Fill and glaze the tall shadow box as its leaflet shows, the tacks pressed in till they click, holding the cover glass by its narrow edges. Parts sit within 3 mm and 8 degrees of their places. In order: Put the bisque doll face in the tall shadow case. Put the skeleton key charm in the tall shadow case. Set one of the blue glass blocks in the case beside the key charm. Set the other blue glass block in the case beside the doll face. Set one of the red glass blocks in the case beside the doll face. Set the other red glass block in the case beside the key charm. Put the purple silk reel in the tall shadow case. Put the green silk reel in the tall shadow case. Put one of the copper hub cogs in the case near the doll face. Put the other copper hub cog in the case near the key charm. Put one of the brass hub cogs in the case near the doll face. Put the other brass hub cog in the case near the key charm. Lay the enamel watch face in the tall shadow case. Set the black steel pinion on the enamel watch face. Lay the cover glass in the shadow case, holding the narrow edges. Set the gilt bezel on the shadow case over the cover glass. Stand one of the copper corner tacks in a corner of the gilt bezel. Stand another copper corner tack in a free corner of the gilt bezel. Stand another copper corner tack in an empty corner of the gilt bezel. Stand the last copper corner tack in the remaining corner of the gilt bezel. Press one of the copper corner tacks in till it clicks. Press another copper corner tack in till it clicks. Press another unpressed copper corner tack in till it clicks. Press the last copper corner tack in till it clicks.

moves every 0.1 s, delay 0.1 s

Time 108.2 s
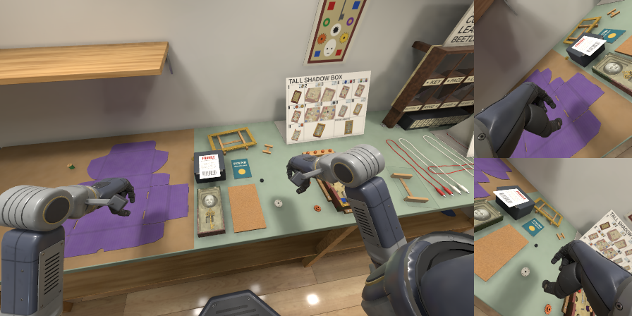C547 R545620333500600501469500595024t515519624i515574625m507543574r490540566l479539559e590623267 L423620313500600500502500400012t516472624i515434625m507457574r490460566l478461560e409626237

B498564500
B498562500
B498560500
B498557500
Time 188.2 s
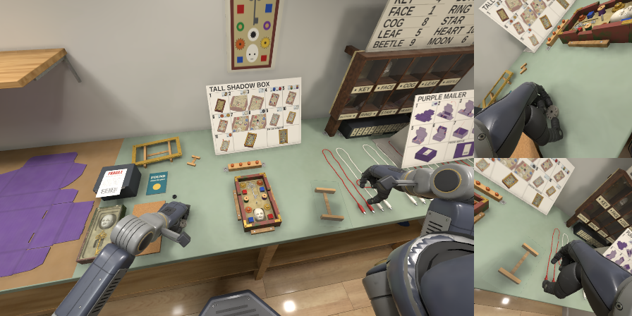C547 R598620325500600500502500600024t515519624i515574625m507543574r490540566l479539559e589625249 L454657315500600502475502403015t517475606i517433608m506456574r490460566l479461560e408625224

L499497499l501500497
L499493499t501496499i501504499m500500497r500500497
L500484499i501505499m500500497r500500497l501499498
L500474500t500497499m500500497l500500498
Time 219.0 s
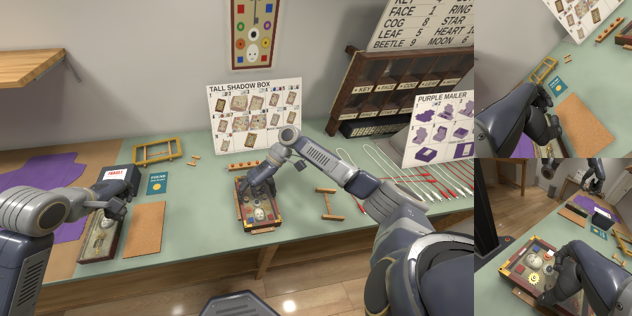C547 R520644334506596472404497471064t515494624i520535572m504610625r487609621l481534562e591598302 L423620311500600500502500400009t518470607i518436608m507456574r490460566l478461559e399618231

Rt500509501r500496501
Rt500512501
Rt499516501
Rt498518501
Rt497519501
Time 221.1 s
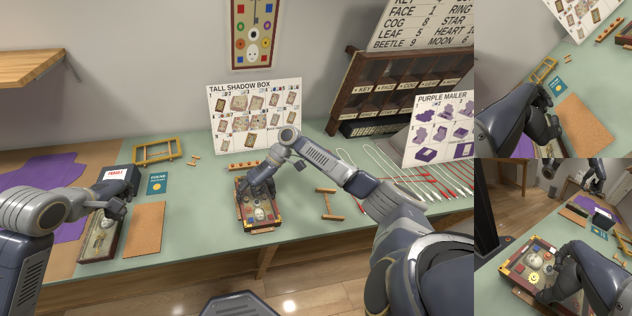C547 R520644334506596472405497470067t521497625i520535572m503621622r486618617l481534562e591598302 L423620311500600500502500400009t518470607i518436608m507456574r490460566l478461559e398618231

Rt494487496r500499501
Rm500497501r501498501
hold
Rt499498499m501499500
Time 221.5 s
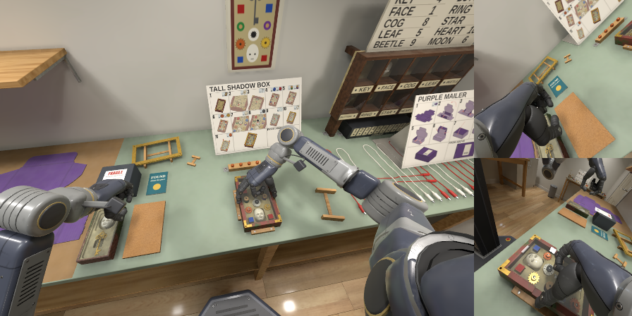C547 R520644334506596472405497470077t516485622i520535572m503619623r486617618l481534562e591598302 L423620311500600500502500400009t518470607i518436608m507456574r490460566l478461559e398618231

hold
hold
R500491499t500501501
R501482499t500502501
R503480499501504500500t500501501
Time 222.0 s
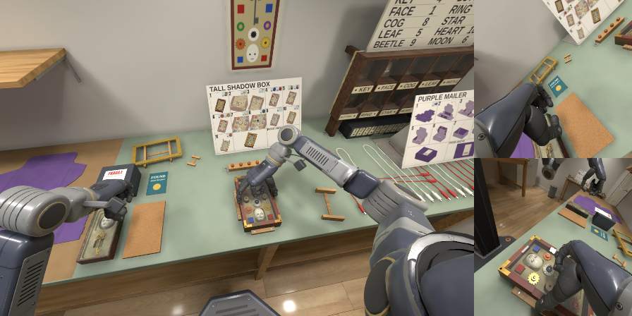C547 R520641334506596472405497470077t515485622i520535572m504618623r487617618l481534562e591597302 L423620311500600500502500400009t518470607i518436608m507456574r490460566l478461559e398618231

R505482499501508499500
R508486499502512499500t500499500e515496490
R510491499503515499500
R511493498503517498500
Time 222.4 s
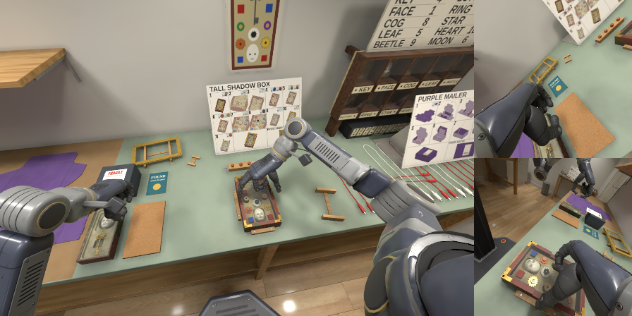C547 R522634334503597474401499484077t515485622i520535572m504618623r487617618l481534562e598596297 L423620311500600500502500400009t518470607i518436608m507456574r490460566l478461559e398618231

R510493498503517498500
R510493498503517498500
R510493499503517498500
R511494499503516498500e513499482
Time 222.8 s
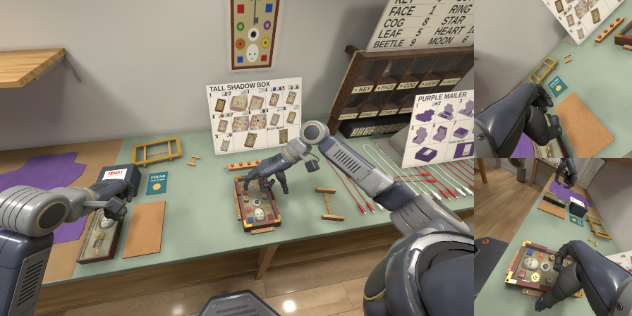C547 R527631334500598478401502510077t515485622i520535572m504618623r487617618l481534562e604597289 L423620311500600500502500400009t518470607i518436608m507456574r490460566l478461559e398618231

R511494498503516498500e512498482
R510493498503517498500e511500482
R510493498503517499500e509500483
R510493499503516498500
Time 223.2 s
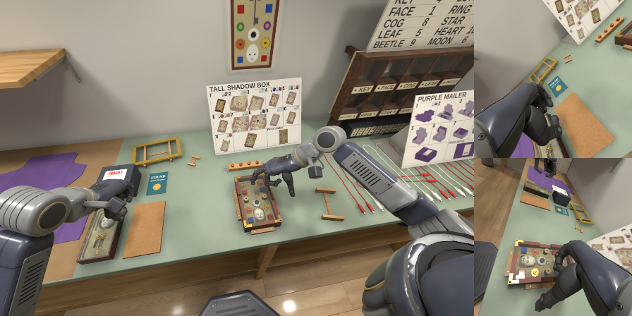C547 R531629334498599483407504536077t515485622i520535572m504618623r487617618l481534562e609597280 L423620312500600500502500400009t518470607i518436608m507456574r490460566l478461559e398618231

R510493499503516498500
R510493498503517498500
R510493498503517498500
R510493498503516498500
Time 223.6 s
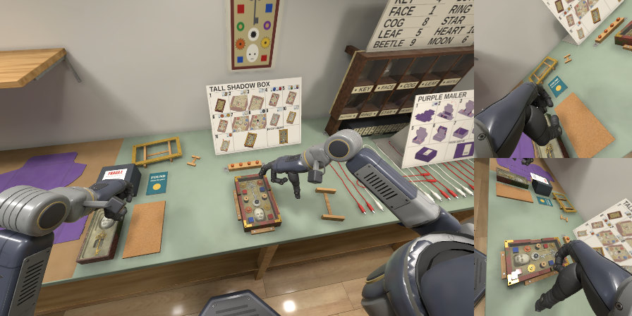C547 R536626334497599489421504561077t515485622i520535572m504618623r487617618l481534562e612597273 L423620312500600500502500400009t518470607i518436608m507456574r490460566l478461559e398618231

R510494498503517498500
R509494498503517498500
R509493498503516498500e504498492
R510493499503516498500e503497493
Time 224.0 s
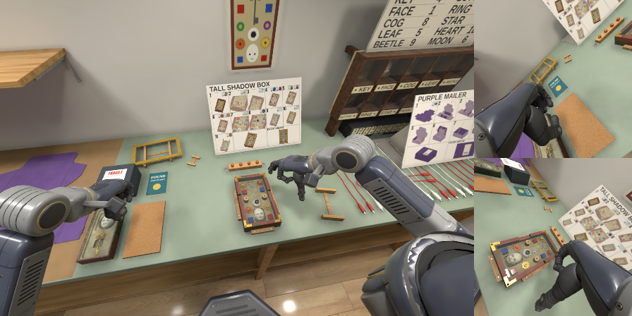C547 R540623334497600494437503578077t515485622i520535572m504618623r487617618l481534562e614597268 L423620312500600500502500400009t518470607i518436608m507456574r490460566l478461559e398618231

R510493499503517498500e502499495
R509494498502516498500e501500497
R508495498502514499500e500500499
R506495499502511499500
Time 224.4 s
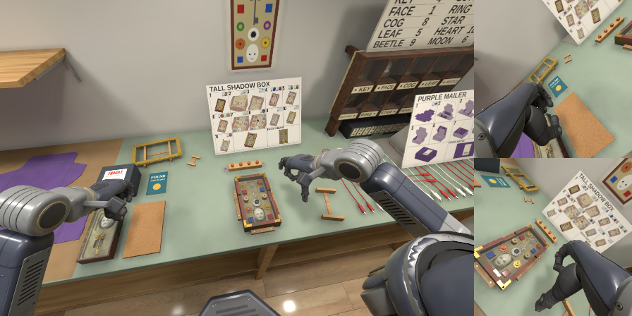C547 R545620334499600499461500592077t515485622i520535572m504618623r487617618l481534562e615597266 L423620312500600500502500400009t518470607i518436608m507456574r490460566l478461559e398618231

R505497499501507499500
R502498499501503499500
hold
R500500498500500500500
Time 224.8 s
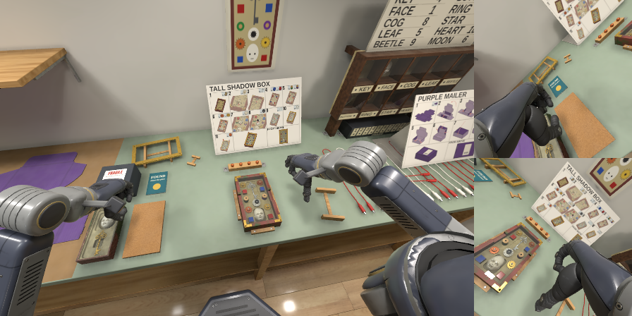C547 R546619334500600501467499595077t515485622i520535572m504618623r487617618l481534562e615597266 L423620312500600500502500400009t518470607i518436608m507456574r490460566l478461559e398618232

hold
hold
B496509500
B490523500
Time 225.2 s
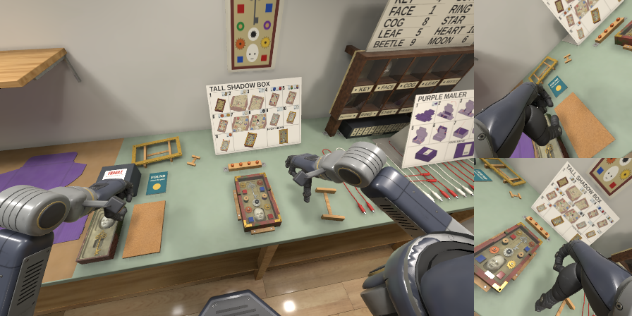C547 R546620333499600500467500595077t515485622i520535572m504618623r487617618l481534562e613597265 L422619311499600500502500400009t518470607i518436608m507456574r490460566l478461559e397618231

B484535499
B483539499
B485534500
B491521500
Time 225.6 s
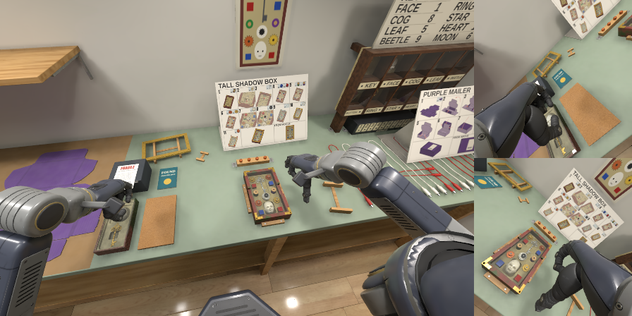C547 R547619334500600501467499594077t515485622i520535572m504618623r487617618l481534562e616597267 L423620312500600500503500400009t518470607i518436608m507456574r490460566l478461559e400618233

B497506502
B501499508
B503499517
B503502527
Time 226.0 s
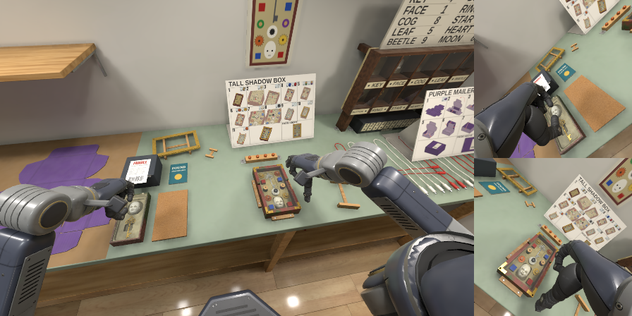C547 R546620334499600500468500595077t515485622i520535572m504618623r487617618l481534562e613597265 L423619312499600500502500400009t518470607i518436608m507456574r490460566l478461559e396618231

R494497497 B503505537
B503507545
B503507552
B504507559
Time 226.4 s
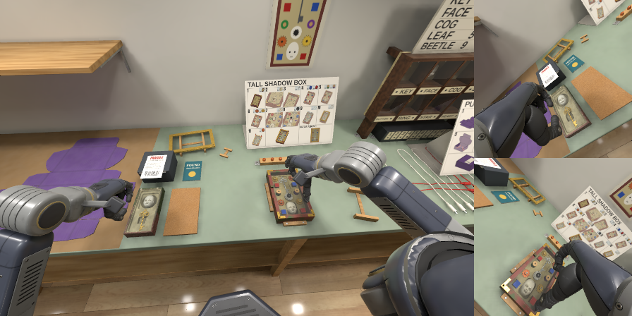C547 R546619334500600501467500594077t515485622i520535572m504618623r487617618l481534562e614597269 L423620312500600500502500400009t518470607i518436608m507456574r490460566l478461559e398618229

B505507565
B505508570
B505509574
B506509577
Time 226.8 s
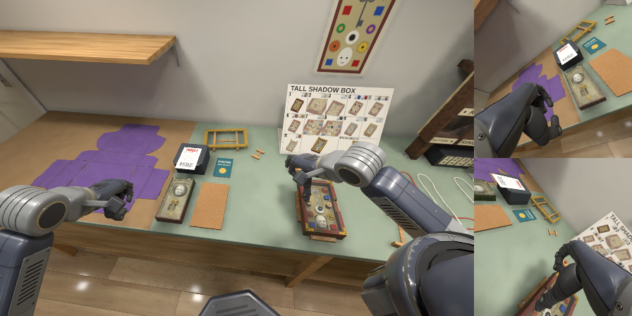C547 R546619334500600500467500595077t515485622i520535572m504618623r487617618l481534562e612597269 L423619312500600500502500400009t518470607i518436608m507456574r490460566l478461559e397618228

B506509578
B505509578
B505509577
B505509574
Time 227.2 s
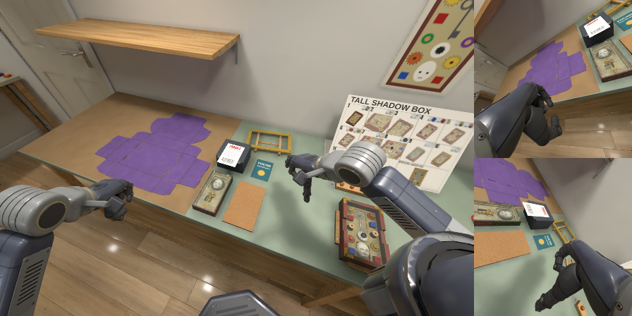C547 R546619334500600500467500595077t515485622i520535572m504618623r487617618l481534562e615597266 L423620312500600500502500400009t518470607i518436608m507456574r490460566l478461559e398618231

B505509571
B505508566
B505507561
B504506554
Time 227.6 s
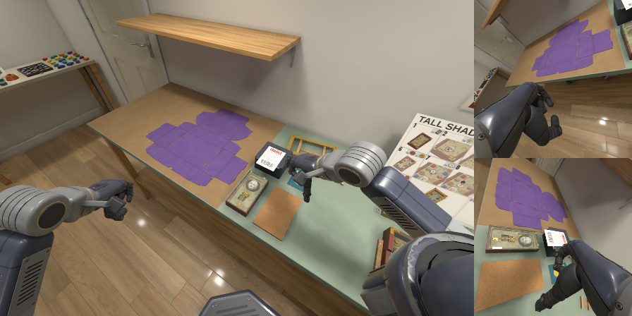C547 R546619334500600500467500595077t515485622i520535572m504618623r487617618l481534562e615597266 L423620312500600500502500400009t518470607i518436608m507456574r490460566l478461559e398618231

B503505547
B503504538
B503503529
B502502520
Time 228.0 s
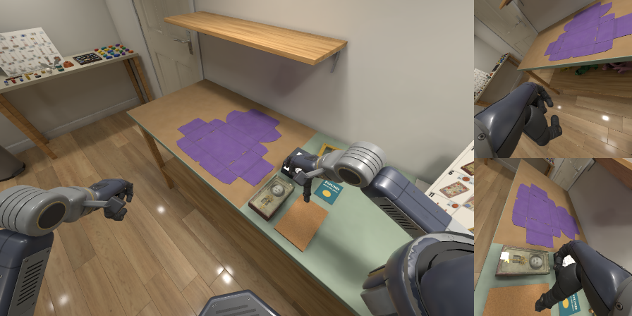C547 R546619334500600500467500595077t515485622i520535572m504618623r487617618l481534562e615597266 L423620312500600500502500400009t518470607i518436608m507456574r490460566l478461559e398618232

B501502511
hold
hold
hold
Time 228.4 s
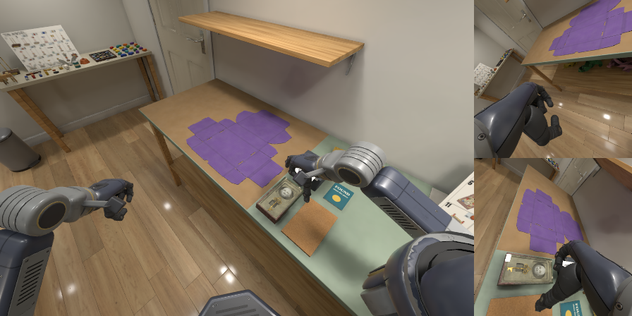C547 R546619334500600500467500595077t515485622i520535572m504618623r487617618l481534562e615597266 L423620312500600500502500400009t518470607i518436608m507456574r490460566l478461559e398618232

hold
hold
hold
Rt499507501i500499502m500492502r501492503
Rt497513503i500500504r500492503
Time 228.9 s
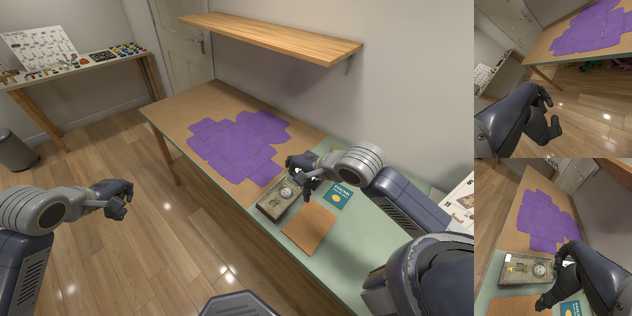C547 R546619334500600500467500595075t515487622i520535572m504617623r487615619l481534562e615597266 L423620312500600500502500400009t518470607i518436608m507456574r490460566l478461559e398618232

Rt497519504i501501505m499492502r499492503
Rt499518503i501501505m499492502r496492502
Rt500515501i501501504m499492501r496492502
Rt501509500i501502505m500492501r497492502
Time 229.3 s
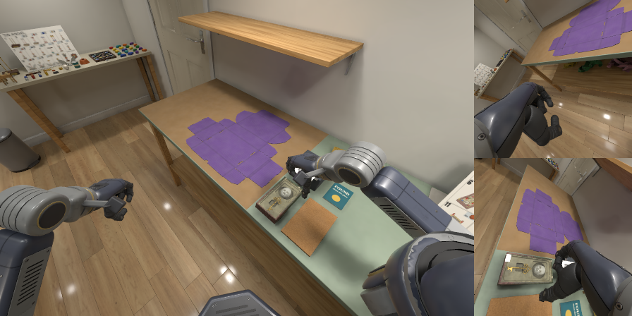C547 R546619334500600500467500595048t513508626i521536578m503606626r484604622l481534562e615597266 L423620312500600500502500400009t518470607i518436608m507456574r490460566l478461559e398618232

Rt501507500i501502505m500492501r498492502
Rt501508499i500502504m500492501r499492501
Rt501508499i500502505m500492500r500492501
Rt501507499i500502505m500492500r501492501
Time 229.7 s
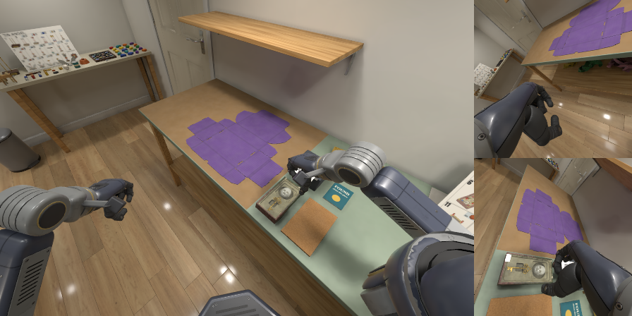C547 R546619334500600500467500595035t514517625i521538584m503596627r482594624l481534562e615597266 L423620312500600500502500400009t518470607i518436608m507456574r490460566l478461559e398618232

Rt501505499i500503505m500492500r501492501
Ri500503504m500492500r501492500
R501500500i500510513m501480498r504474497
R508500504500502500500r504475496
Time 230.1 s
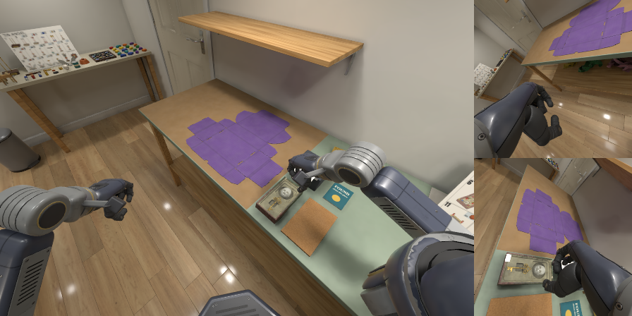C547 R546619334500600500467500595026t515522625i521542591m504584627r484581624l481534562e615597266 L423620312500600500502500400009t518470607i518436608m507456574r490460566l478461559e398618232

R516501508500505500500i500507511r503475494
R525502514500508500500i500504508r503477491
R532502519500510500500i500503507r503478489
R537502522500512500500i500503507r503480487e503497495
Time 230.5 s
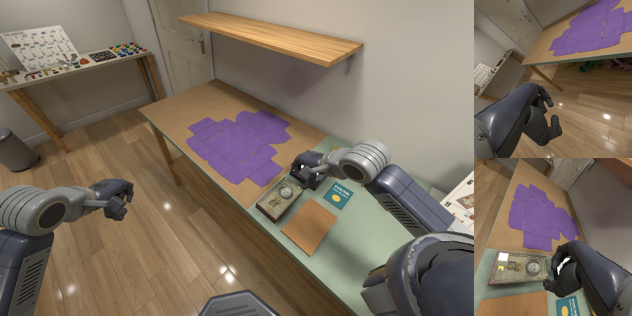C547 R557620340500600500478500598024t515522624i521551605m504571625r489548615l481534562e615597263 L423620312500600500502500400009t518470607i518436608m507456574r490460566l478461559e398618232

R540503524500513500500i500504507r502482485e503495497
R542503525500514500500i499504506r502484483e502496500
R542504524500514500500i499505506r502489485
R541504524500513500500i500505506r501494488
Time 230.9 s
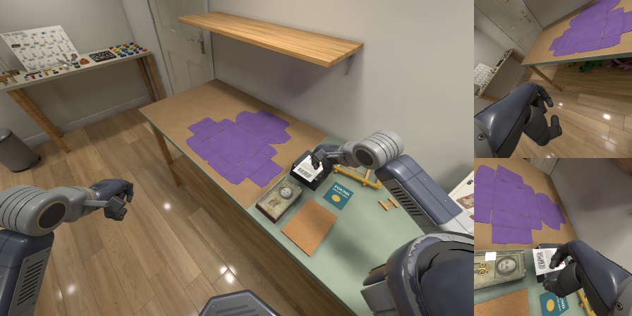C547 R575622352499600499499501600026t515522624i521556613m504571625r491527595l481534562e616596263 L423620312500600500502500400009t518470607i518436608m507456574r490460566l478461559e398618232

R542503525500513499500i500505505r500498491
R542503525499513499500i500505505r500500492e502492511
R541503524500513500500i500506505r500501492e502491512
R541503524500513500500i500506504r500501493e500493514
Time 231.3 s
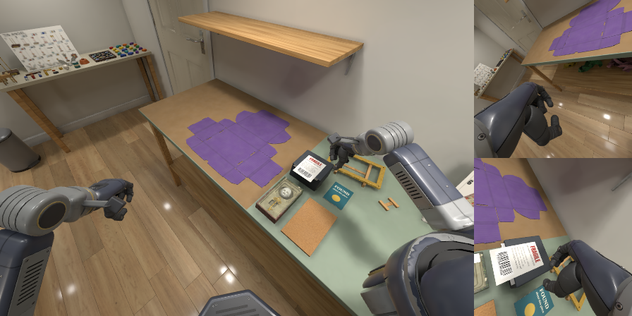C547 R594624363499600498519502598030t515522624i521563620m504571625r492526584l481534562e616593267 L423619312500600500502500400009t518470607i518436608m507456574r490460566l478461559e398618231

R541503524500514499500i500506504r500502493e499492517
R541503525500514499500i500506504r500502493
R541503525500513500500r500503493
R541503524500513500500r499503493
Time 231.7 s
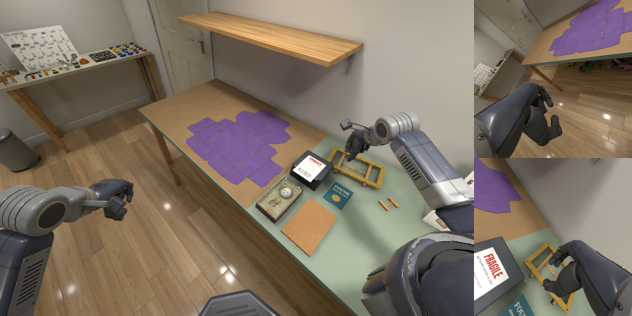C547 R610625374499600497537503593033t515522624i521570625m504571625r492528576l481534562e615590275 L423619312500600500502500400009t518470607i518436608m507456574r490460566l478461559e398618231

R541503524500513499500i500501500r499503494e495487524
R540503524500513499500r499503495e493485527
R537505522500512499500e490488527
R524512514501508499500
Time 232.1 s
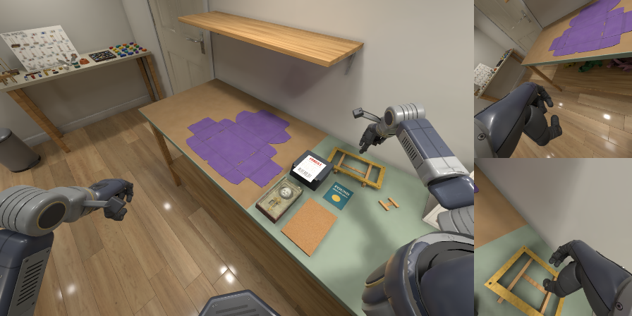C547 R628627385498600497555504584034t515522624i521571626m504571625r491532569l481534562e612584287 L423619311500600500502500400009t518470607i518436608m507456574r490460566l478461559e398618231

R511517506501504499500
R503515501
R500508500
R498503499
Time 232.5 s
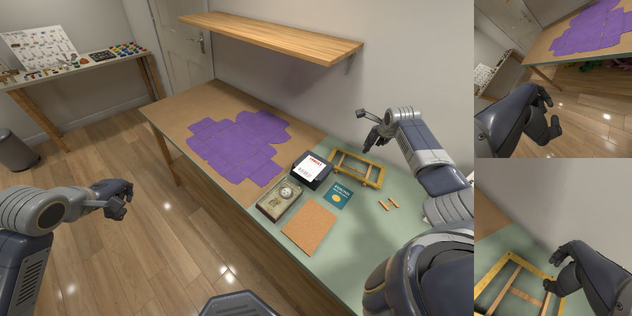C547 R634633388498600497559503580034t515522624i521571626m504571625r491532568l480534562e610585289 L423619311500600500502500400009t518470607i518436608m507456574r490460566l478461559e398618231

R498501499
R499500499
hold
hold
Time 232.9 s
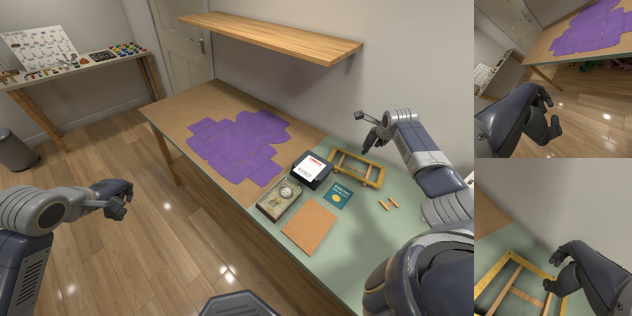C547 R633634388498600498559503581034t515522624i521571626m504571625r491532568l480534562e610586289 L423619311500600500502500400009t518470607i518436608m507456574r490460566l478461559e398618231

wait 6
R499503499
R499508500
R499513500
R500515500500501500500
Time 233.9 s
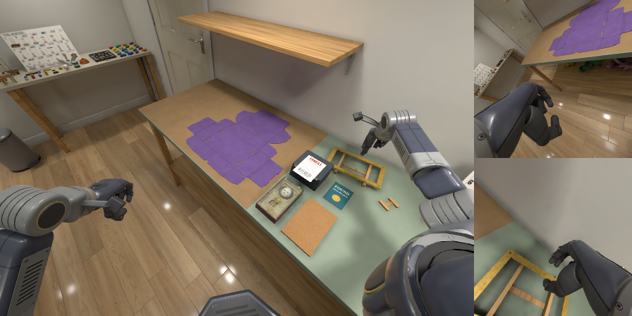C547 R633637388498600498559503581034t515522624i521571626m504571625r491532568l480534562e609587290 L423619311500600500502500400009t518470607i518436608m507456574r490460566l478461559e398618231

R500516500
R499516500
R499514500
R500510500
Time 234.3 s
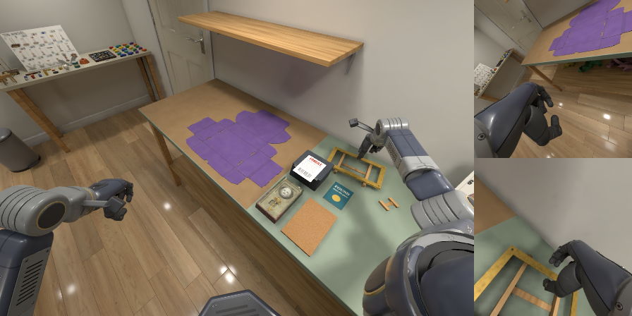C547 R633645389498600497560503580034t515522624i521571626m504571625r491532568l480534562e607590290 L423619311500600500502500400009t518470607i518436608m507456574r490460566l478461559e398618231

R500506499
R499503499
hold
hold
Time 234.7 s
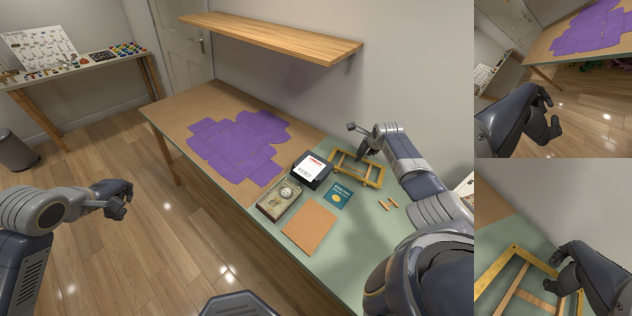C547 R633648389498600498560503580034t515522624i521571626m504571625r491532568l480534562e606591291 L423619311500600500502500400009t518470607i518436608m507456574r490460566l478461559e398618231

R500499498
hold
Rt500508500i500495500m500496501
Rt499509500i502496500m499496501
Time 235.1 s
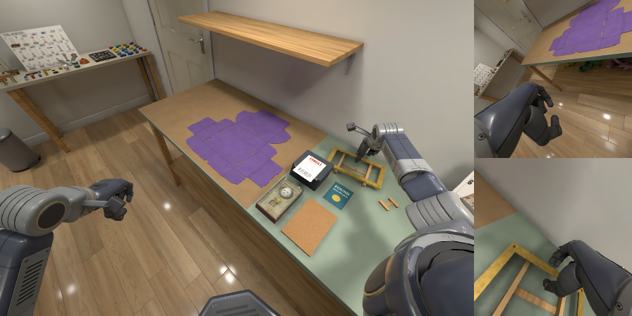C547 R633648389498600498560503580032t515523624i521571626m504571625r491532568l480534562e606591291 L423619311500600500502500400009t518470607i518436608m507456574r490460566l478461559e398618231

Rt499509500i502496500m499496501
Rt500510499i501496500m499495500
Rt501510499i500496500m500494499
Rt501511499i499496500m500494499
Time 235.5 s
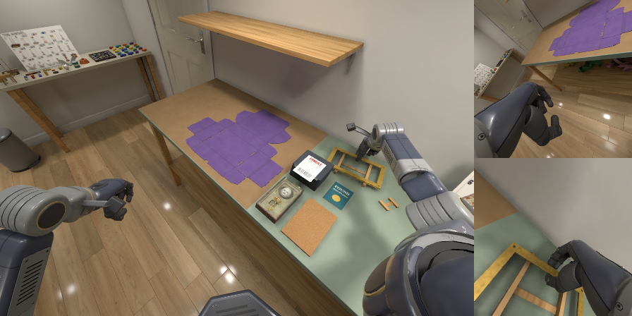C547 R633648389498600498560503580014t515536624i522565626m503564626r491532568l480534562e606591291 L423619311500600500502500400009t518470607i518436608m507456574r490460566l478461559e398618231

Rt501511498i499496500m501494499
Rt502513497m501494498
Rt502516495i500496500
Ri500495500
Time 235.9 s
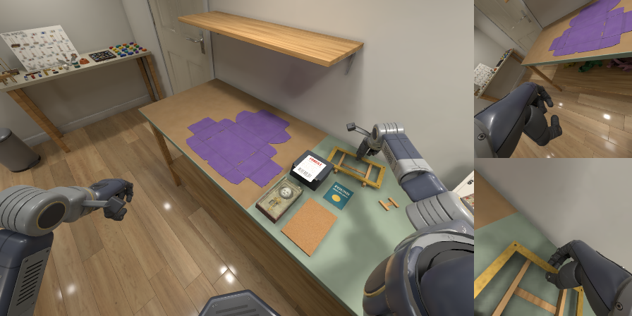C547 R633647389498600498560503580012t515539625i522566627m504565626r491532568l480534562e606591291 L423619311500600500502500400009t518470607i518436608m507456574r490460566l478461559e398618231

Rt501516495
Rt501516495i500494499
Rt500516495
hold
